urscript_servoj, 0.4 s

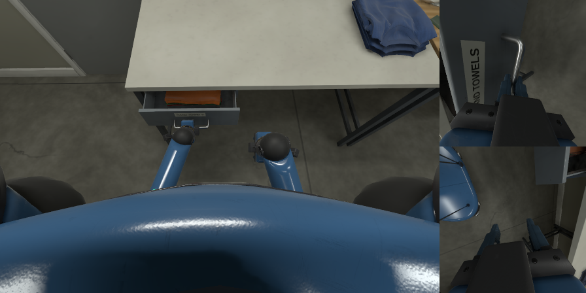R joints -22 -21 140 -8 -101 -70, 341 -140 851, 34 0 -94, 94 0 34, 59. L joints -16 -8 96 -12 -53 -69, 503 132 700, 61 0 -80, -80 -1 -61, 12. Torso joints 625. Base. Head 0 69. Camera 85 0 1525, 36 0 -93, 0 -100 0
servoj([-0.3872, -0.3660, 2.4488, -0.1323, -1.7559, -1.2283]) # right
rq_move(94) # right
servoj([-0.2789, -0.1452, 1.6838, -0.2074, -0.9180, -1.2057]) # left
rq_move(223) # left
set_torso([0.625])
set_base([0.000, 0.000, 0.0000])
set_head([-0.0017, 1.2014])

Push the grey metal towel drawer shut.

servoj([-0.3849, -0.3640, 2.4472, -0.1311, -1.7568, -1.2301]) # right
servoj([-0.2470, -0.0302, 1.5660, -0.1914, -0.9099, -1.2470]) # left
rq_move(255) # left
set_base([0.000, 0.000, -0.0002])
